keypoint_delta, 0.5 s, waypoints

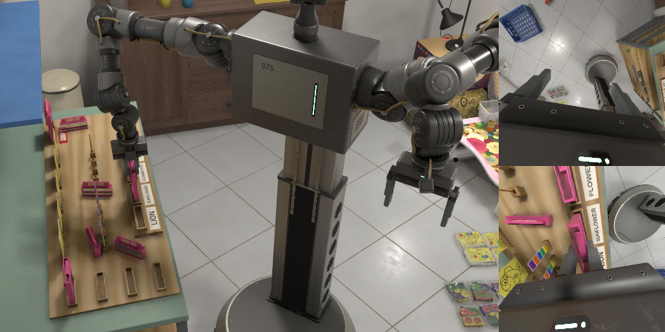R -361 1301 1593, 0 100 0, 96 0 26, 20. L 364 867 948, 0 100 0, -87 0 49, 110. Base. Camera 1439, 1 62 78, 100 -2 0

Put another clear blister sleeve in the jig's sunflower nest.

R500509501518501503480501493 L500500500 B500500500
